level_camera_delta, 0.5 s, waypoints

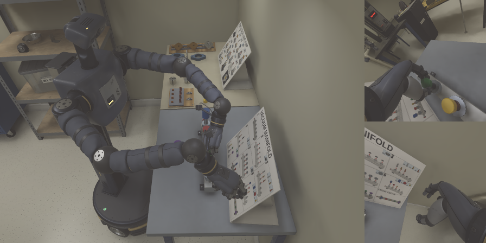R 98 797 478, 1 100 0, 95 0 -33, 58, tips 15 11 124, 24 83 125, 6 84 125, -10 40 66, -21 39 60. L 52 927 748, -1 100 -5, 49 5 87, 20, tips 15 -28 123, 24 -62 125, 6 -64 124, -10 -43 56, -22 -42 51. Base. Camera 1062, -5 69 72, 100 7 0

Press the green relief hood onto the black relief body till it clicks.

R502502499500500500501t500500500i500500500m500500500r500500499l500500500 L501503500501500500485t503474491i498513496m500512495r500500500l500500500 B500500500
